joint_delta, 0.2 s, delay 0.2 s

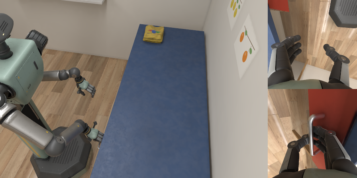R joints 57 18 -121 88 -22 -62 139, 477 -62 683, 59 -3 -81, 81 -1 59, 0, tips 0 -6 144, 23 -2 143, 0 8 147, -23 -1 143. L joints -36 -8 5 137 4 -85 -15, 309 247 826, 26 -2 -96, -96 4 -26, 65, tips 0 43 145, 23 -41 147, 0 -40 146, -23 -41 147. Torso joints 798. Base. Camera 788 -688 2071, -8 64 -77, 99 13 0

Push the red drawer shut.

R500511515520486488501506t500492501i500512504m500502500r500512503 L499499500500500501499501i500500500m500500500r500500500 B500500500
